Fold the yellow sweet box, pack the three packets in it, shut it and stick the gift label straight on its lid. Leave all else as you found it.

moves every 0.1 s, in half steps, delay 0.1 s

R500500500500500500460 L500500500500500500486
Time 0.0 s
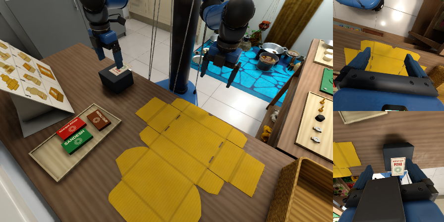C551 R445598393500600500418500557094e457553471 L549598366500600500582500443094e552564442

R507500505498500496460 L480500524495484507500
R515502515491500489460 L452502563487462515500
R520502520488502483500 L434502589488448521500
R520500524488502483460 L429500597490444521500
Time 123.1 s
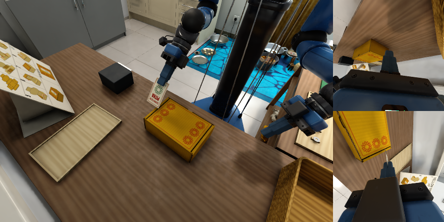C551 R499597355453570446454429447000e551571461 L575604310439579491503491400000e634571390

R562508416491498507500
R531504461494498503500
R507500491
hold
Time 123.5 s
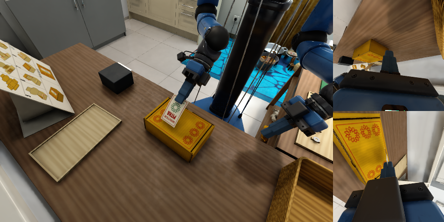C551 R512599338450564442458423451000e549571451 L575604309439579491503491400000e634571390

hold
hold
R505534505 L451500499500522502500
R510566511 L401500501501542504500
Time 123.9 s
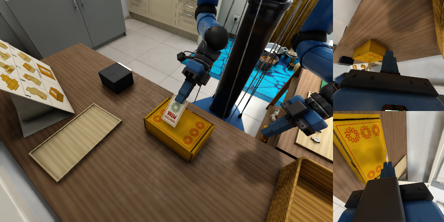C551 R512599338450564442458423451000e549571451 L575604310439579491503491400000e634571390

R512578514 L383500501499550504500
R510570515 L383500503499552504500
R508544511 L385498503501552504500
L387496505501550504500
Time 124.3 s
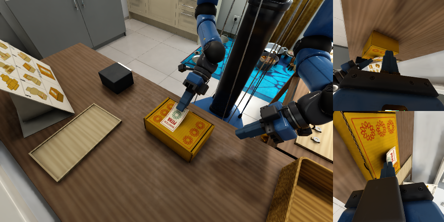C551 R514614341450564442458423451000e549571455 L552604310437577512469490405000e626570373

R502500502 L390500510499548504500
L394504520499542504500
L400512535498526502500
L405520551
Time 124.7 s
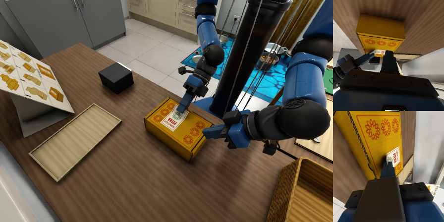C551 R514616341450564442458423451000e549571455 L528604312444575534438489422000e610562356

L408524562496500501500
L416522563
L450516542
R500500500 L484506515498500500500
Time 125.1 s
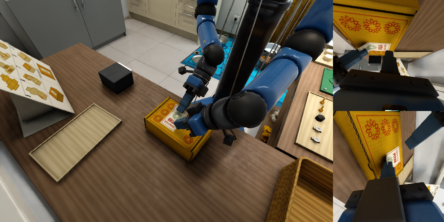C551 R514616341450564442458423451000e549571455 L508609324445576535435487425000e600559357

hold
hold
hold
hold
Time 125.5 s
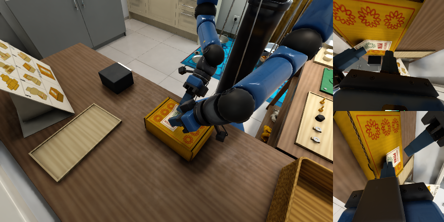C551 R514616341450564442458423451000e549571455 L506610326445576534435486425000e599559358

hold
L502500500
hold
hold
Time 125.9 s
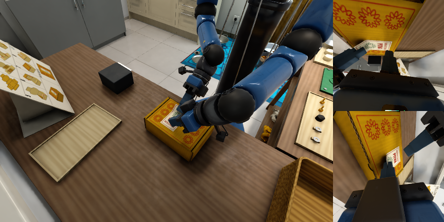C551 R514616341450564442458423451000e549571455 L506610326445576534435486425000e599559358

hold
L482518517
L468534531
R500498502 L475534524
R502496502500500500512 L491526507
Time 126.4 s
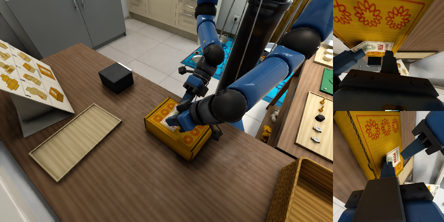C551 R514616341450564442458423451000e549571455 L503614329445576534435486425000e597558358

L500514500
hold
hold
hold
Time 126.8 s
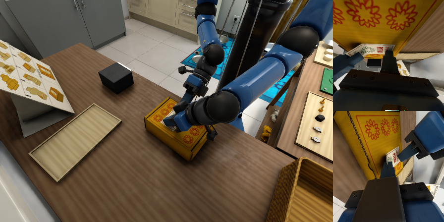C551 R514615342450564442458423452002e549571455 L501616330444576534435486425000e596558358

hold
R503498504
R510498513
R520498523
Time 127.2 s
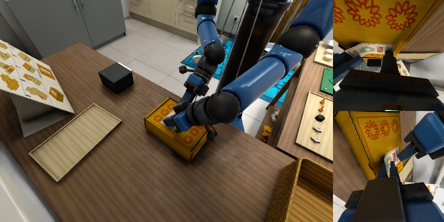C551 R515615342450564442458423452012e549571457 L501616330444576534435486425000e596558358

R530498536
R535504543500500500488
R525526543498500502500
R508548537495500505500
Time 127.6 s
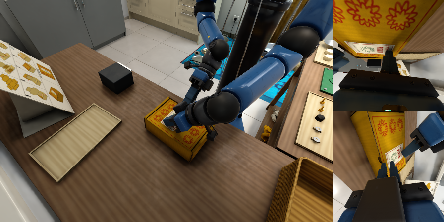C551 R521615350450564442458423452012e549571463 L501616330444576534435486425000e596558358

R492550513
R486538490 L502510502
R488518486 L512510512506500499500
R495506493 L524510527512500498500
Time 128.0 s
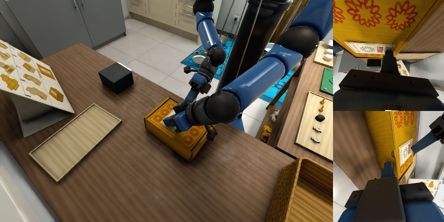C551 R521624353448561440460421454000e548570466 L501616330444576534435486425000e596558358

L532512538516502498500
L534510539516502498500
L534510539518502495500
L532510538518502495500
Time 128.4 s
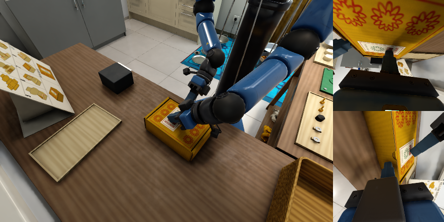C551 R521625353448562440460421453000e548570465 L506616335443572541435492424000e601561361

L530510536516502498500
L532510536516500498500
L529510534516500498500
L527510530514502496500
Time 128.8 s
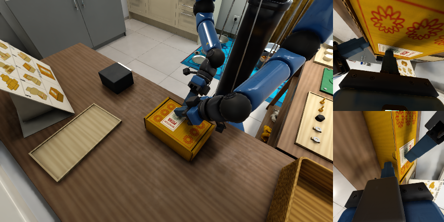C551 R521625353448562440460421453000e549570465 L512616343444567549435501424000e606564364

L517508518510502497500
R498498500 L507504505504500497500
R494490513 L505482495
R486476528 L514458484498500498540
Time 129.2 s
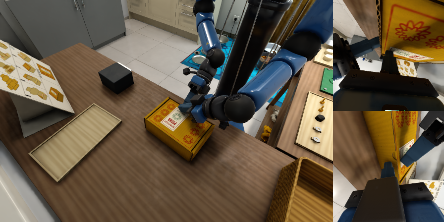C551 R521625353449562440460421453000e549570465 L516616347444564554435507424000e608565366

R466450540 L532448459496500499540
R444428543500500500540 L553454433494500499540
R423428538500500500540 L563460420492500501540
R406442532500500500540 L562460418492502501537
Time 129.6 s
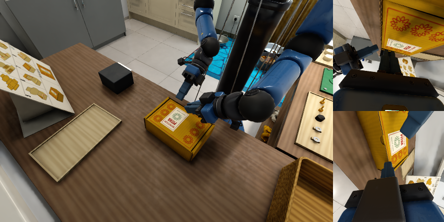C551 R511613361449562440460422453000e553568475 L524606336445566551435504424020e612565363

R397452530500500502540 L560462418492502499500
R401460529500502502540 L557464423494500499500
R438476517500502502530 L535478452496500501500
R479492507 L512492486
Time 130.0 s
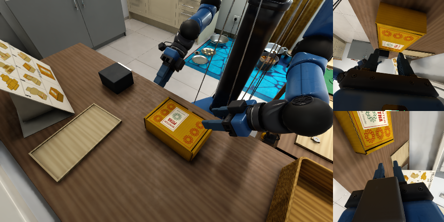C551 R492603367449562440459421453035e559569473 L536599320445568548435501424050e614564358

R498498502500500500500
hold
hold
hold
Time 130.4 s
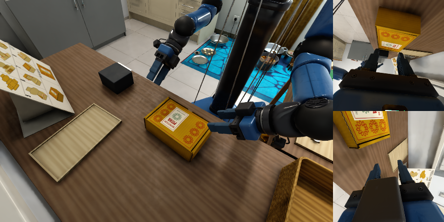C551 R489602368449562440460421453050e559569472 L538598319445569547435500424050e614564357

L500500498
R500502498
hold
hold
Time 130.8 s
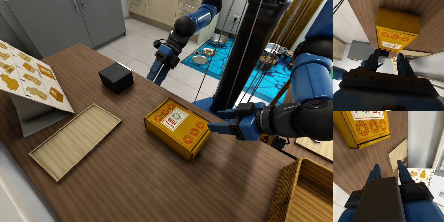C551 R489602368449562440459421453050e559569472 L538598318445569547435500424050e614564357

hold
hold
hold
hold
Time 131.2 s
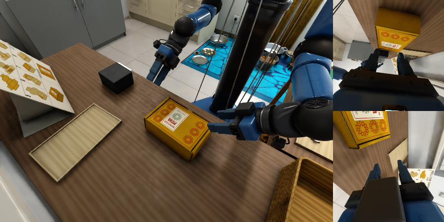C551 R489602368449562440460421453050e559569472 L538598318445569547435500424050e614564357

hold
hold
hold
hold
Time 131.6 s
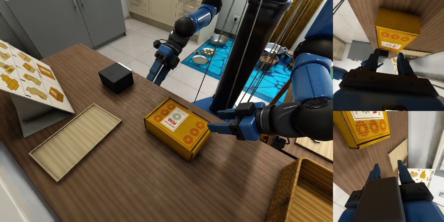C551 R489602368449562440460421453050e559569472 L538598318445569547435500424050e614564357

done
